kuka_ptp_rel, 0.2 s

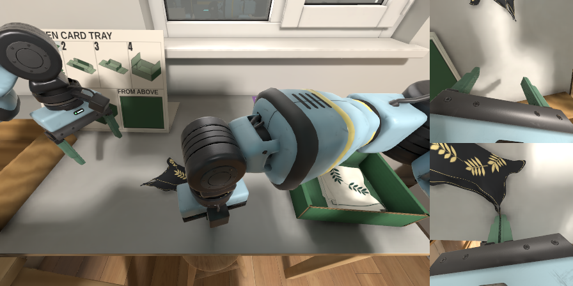R joints 130 13 -91 118 93 -89 89, 372 4 792, 0 0 -100, 26 -96 0, 2. L joints 125 53 -74 105 94 -105 -67, 517 284 862, -1 -1 -100, -87 49 0, 90. Torso joints 252. Base. Head 0 46. Camera 241 0 1153, 70 0 -72, 0 -100 0

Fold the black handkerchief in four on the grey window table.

R: PTP_REL {A1 0.17, A2 0.01, A3 0.22, A4 0.00, A5 0.26, A6 -0.15, A7 0.00}
R: GRIP(4.6)
